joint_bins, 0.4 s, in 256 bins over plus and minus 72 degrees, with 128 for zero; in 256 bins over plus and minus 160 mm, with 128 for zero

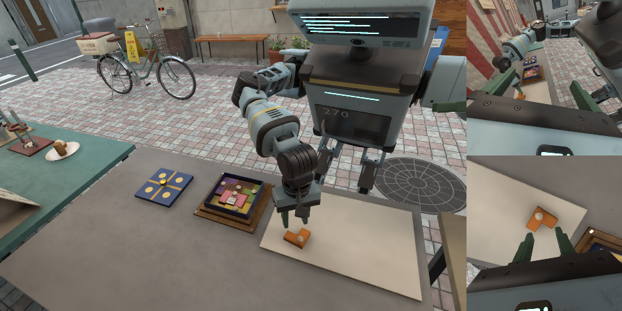R joints 133 4 -110 66 -70 76 14, 592 -2 77, 2 3 -100, 69 -72 -1, 44. L joints 52 67 18 131 -40 67 -55, 338 225 347, 11 -97 -23, -90 0 -43, 110. Torso joints 349. Camera 1006 155 651, -61 -51 -61, -57 81 -11

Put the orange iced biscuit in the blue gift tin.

124 121 127 117 128 129 124 101 128 128 128 128 128 128 128 255 128
